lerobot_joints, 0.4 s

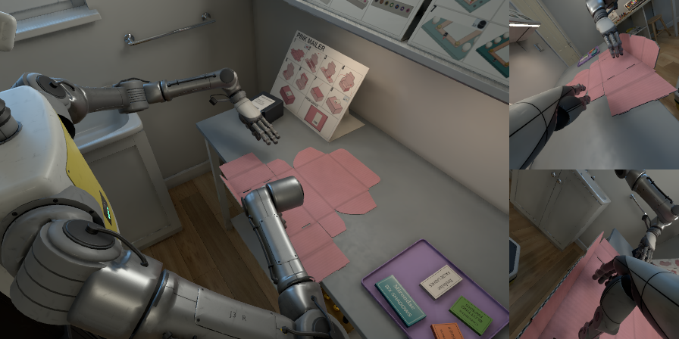R joints 41 41 -65 118 53 -56 -16, 518 -34 836, 18 -4 -98, 0 100 -4, 90, tips 10 -2 134, 25 105 136, 7 105 136, -11 105 131. L joints 35 48 -29 79 94 -70 -62, 655 314 838, 2 -11 -99, -23 97 -12, 40, tips 30 -105 101, 29 -155 105, 4 -166 110, -19 -157 105. Torso joints 772. Base. Camera 212 -545 1637, 32 63 -71, 86 -51 -7
{"right_j1.pos": 41.5, "right_j2.pos": 41.1, "right_j3.pos": -65.3, "right_j4.pos": 117.5, "right_j5.pos": 52.8, "right_j6.pos": -55.5, "right_j7.pos": -15.7, "right_grip.pos": 87, "right_thumb_x.pos": 10.0, "right_thumb_y.pos": -2.0, "right_thumb_z.pos": 133.8, "right_index_x.pos": 24.9, "right_index_y.pos": 104.5, "right_index_z.pos": 135.7, "right_middle_x.pos": 6.6, "right_middle_y.pos": 104.6, "right_middle_z.pos": 135.5, "right_ring_x.pos": -11.3, "right_ring_y.pos": 105.4, "right_ring_z.pos": 131.3, "left_j1.pos": 34.8, "left_j2.pos": 47.6, "left_j3.pos": -28.7, "left_j4.pos": 79.5, "left_j5.pos": 94.2, "left_j6.pos": -70.3, "left_j7.pos": -61.5, "left_grip.pos": 38, "left_thumb_x.pos": 30.5, "left_thumb_y.pos": -104.8, "left_thumb_z.pos": 101.0, "left_index_x.pos": 29.1, "left_index_y.pos": -155.2, "left_index_z.pos": 104.6, "left_middle_x.pos": 4.5, "left_middle_y.pos": -165.7, "left_middle_z.pos": 110.1, "left_ring_x.pos": -18.8, "left_ring_y.pos": -156.7, "left_ring_z.pos": 105.3, "t1.pos": 771.9, "forward.pos": 0.0, "left.pos": 0.0, "turn_left.pos": 0.0}

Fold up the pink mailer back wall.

{"right_j1.pos": 41.5, "right_j2.pos": 41.2, "right_j3.pos": -65.2, "right_j4.pos": 117.5, "right_j5.pos": 53.0, "right_j6.pos": -55.5, "right_j7.pos": -15.7, "right_grip.pos": 88, "right_thumb_x.pos": 10.1, "right_thumb_y.pos": -2.3, "right_thumb_z.pos": 133.8, "right_index_x.pos": 24.6, "right_index_y.pos": 103.8, "right_index_z.pos": 135.2, "right_middle_x.pos": 6.6, "right_middle_y.pos": 104.6, "right_middle_z.pos": 135.5, "right_ring_x.pos": -11.3, "right_ring_y.pos": 105.3, "right_ring_z.pos": 131.3, "left_j1.pos": 36.4, "left_j2.pos": 46.8, "left_j3.pos": -29.2, "left_j4.pos": 76.5, "left_j5.pos": 93.8, "left_j6.pos": -71.0, "left_j7.pos": -62.9, "left_grip.pos": 38, "left_thumb_x.pos": 30.1, "left_thumb_y.pos": -104.5, "left_thumb_z.pos": 101.5, "left_index_x.pos": 29.1, "left_index_y.pos": -155.2, "left_index_z.pos": 104.6, "left_middle_x.pos": 4.6, "left_middle_y.pos": -165.6, "left_middle_z.pos": 110.4, "left_ring_x.pos": -19.3, "left_ring_y.pos": -157.0, "left_ring_z.pos": 104.6, "t1.pos": 771.9, "forward.pos": 0.0, "left.pos": 0.0, "turn_left.pos": 0.0}
